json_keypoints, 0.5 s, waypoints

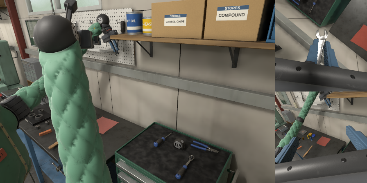R 536 -21 750, 1 98 -19, 100 -1 1, 110. L 629 646 614, 35 -22 -91, -82 39 -41, 14. Camera 673 -643 824, 7 92 -39, 100 -9 -4
{"right": {"points": [535.2, -139.0, 772.8, 471.0, -20.8, 749.4, 601.0, -21.6, 750.3]}, "left": {"points": [586.8, 671.8, 723.6, 614.5, 652.2, 607.3, 642.6, 638.9, 621.2]}}

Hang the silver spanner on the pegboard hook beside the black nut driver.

{"right": {"points": [535.8, -138.9, 772.4, 471.7, -20.7, 749.1, 601.7, -21.4, 750.1]}, "left": {"points": [580.1, 687.2, 659.7, 633.3, 714.7, 555.3, 646.2, 700.2, 560.0]}}
